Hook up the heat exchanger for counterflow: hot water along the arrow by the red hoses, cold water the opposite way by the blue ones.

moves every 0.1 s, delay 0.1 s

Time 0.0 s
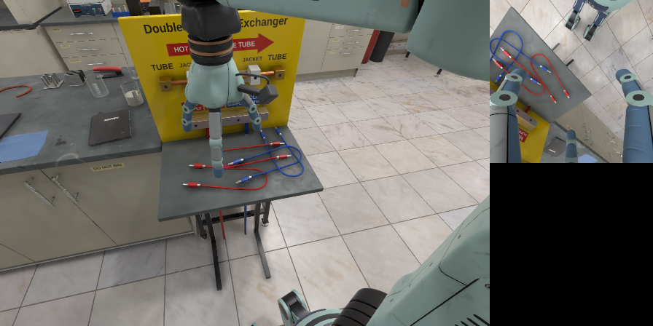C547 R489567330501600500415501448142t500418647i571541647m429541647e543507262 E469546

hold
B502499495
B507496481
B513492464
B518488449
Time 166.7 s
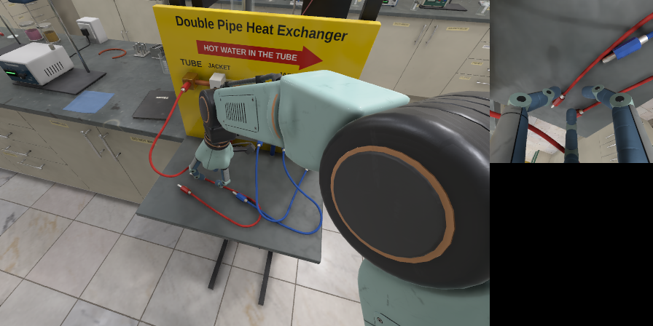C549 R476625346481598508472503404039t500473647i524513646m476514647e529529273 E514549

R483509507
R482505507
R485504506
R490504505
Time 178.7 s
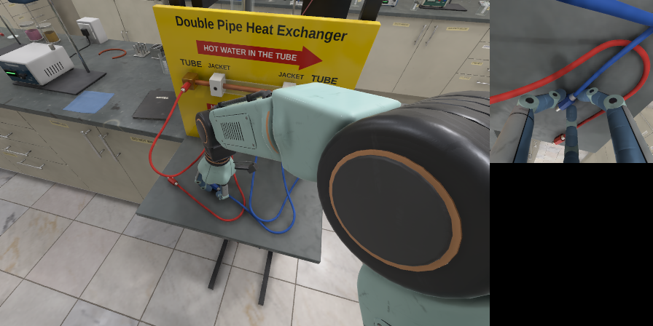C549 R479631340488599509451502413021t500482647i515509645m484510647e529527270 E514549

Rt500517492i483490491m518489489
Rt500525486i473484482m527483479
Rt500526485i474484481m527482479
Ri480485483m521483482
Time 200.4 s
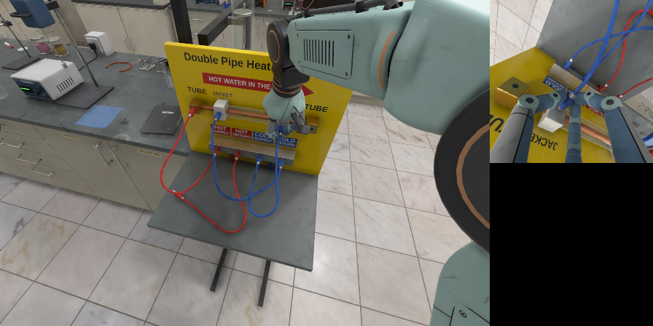C549 R523596363505597523401502516009t500483646i509508643m497509642e544519266 E514549

Rt500524487i479486484m517483484
Rt500525485i477485482m519482482
Rt500527484i476484481m520481481
R501501505t500535475i467479467m529476467
R502501508t500536474i466478465m530475465
R502501511t500536473i466478464
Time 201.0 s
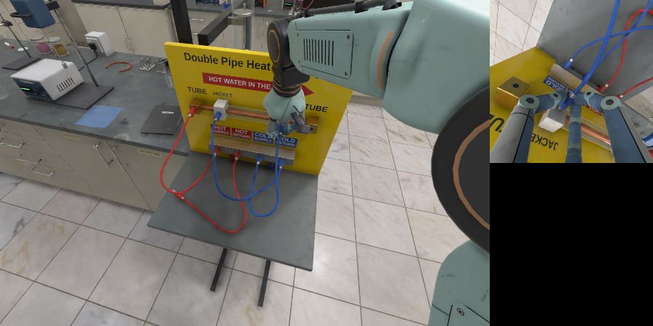C549 R524596364505597523401502516009t500484646i509507643m499509642e544519267 E514549

R502501513m528475465
R501500512
R501501515
R502501517
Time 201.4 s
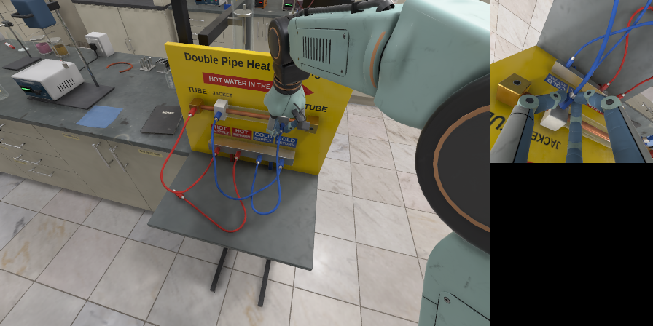C549 R524596367505597522401502517009t500484646i510507643m501509641e543521271 E514549

R503501519
R502502517
hold
hold
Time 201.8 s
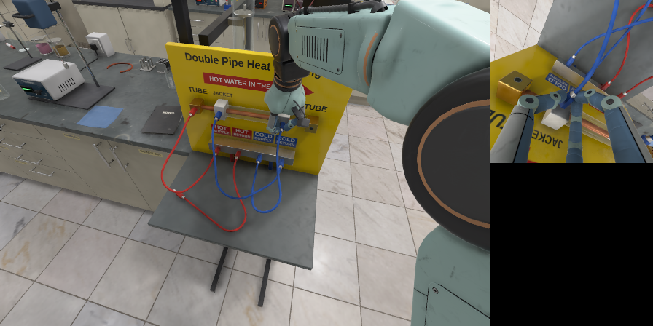C549 R525595369506597522402502517010t500484646i512507643m502509641e543522273 E514549

R501502512
R500502507
R499502502
R499502498
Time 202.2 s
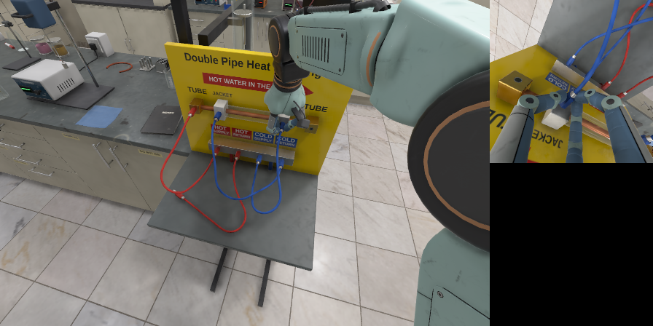C549 R524595367505597523401502517010t500484646i511507643m501509641e543521270 E514549

R499502498
hold
Rt500536474
hold
Rt500535474i465478465m527476466
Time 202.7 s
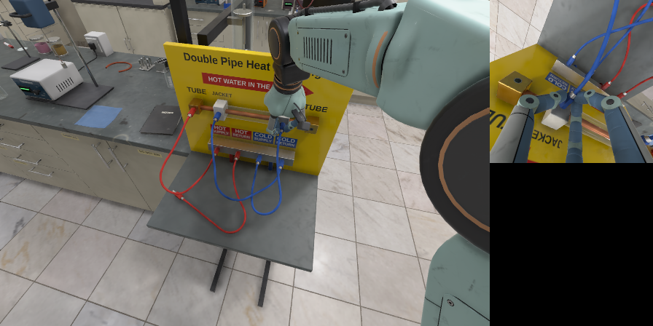C549 R524596366505597524401502516009t500484646i510507643m501509642e543520268 E514549

R499501500t500526483i473483478m519481478
R499501501t500506496i494495496m498494497
Rt500491501i511505503m480505505
R499500498t500489501i514507503m478507505
R497497488t500489501i516508504m479506505
R494491477t500494501i509504502m488502502
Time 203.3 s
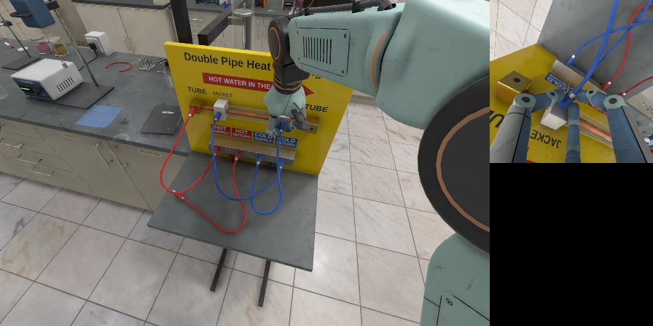C549 R524596366505597523401502516024t500477646i517510645m487512645e544520268 E514549

R492484466501497500500t500499500i502501500m495500500
R491482458500493500500i499499500
R491491453499489500500
R492503451499486500500t500501500
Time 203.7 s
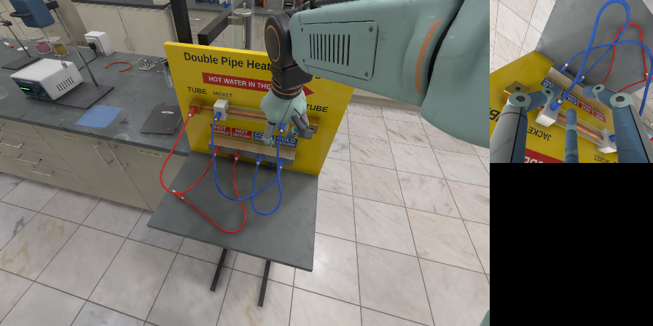C549 R521590352504597525401501511040t500472647i525514647m476514646e546513256 E514549

R492510451499484500500m500500501
R492511454499485500500
R494509464499488500500
R496506474499491500500
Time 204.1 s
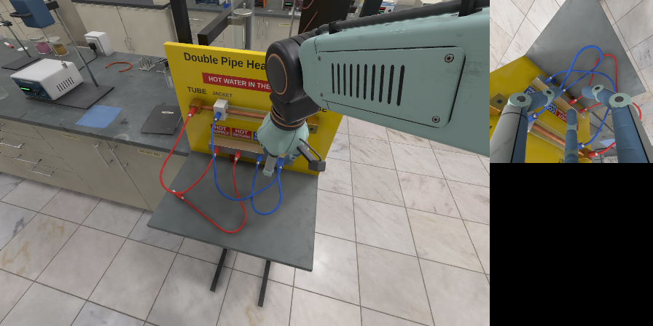C549 R517593330499597524401502487039t500473647i524514647m476514647e552507237 E514549

R498503487
R499501496499498500500
hold
hold
